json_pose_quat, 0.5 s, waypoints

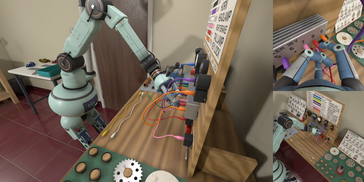R 646 -93 1007, 70 -56 -45, -72 -54 -44, 16, tips 0 28 101, 8 4 142, -9 5 142. Base. Camera 659 -554 1305, -35 80 -48, 92 38 -4
{"arm": {"position": [0.646, -0.093, 1.007], "rotation": [0.042, 0.707, -0.476, 0.522], "gripper": 0.016, "thumb": [0.000, 0.028, 0.101], "index": [0.008, 0.004, 0.142], "middle": [-0.009, 0.005, 0.142]}, "base": [0.000, 0.000, 0.000]}

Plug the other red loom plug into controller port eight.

{"arm": {"position": [0.659, -0.092, 1.009], "rotation": [0.041, 0.708, -0.474, 0.522], "thumb": [0.000, 0.028, 0.102], "index": [-0.010, -0.002, 0.131], "middle": [0.009, -0.003, 0.131]}}
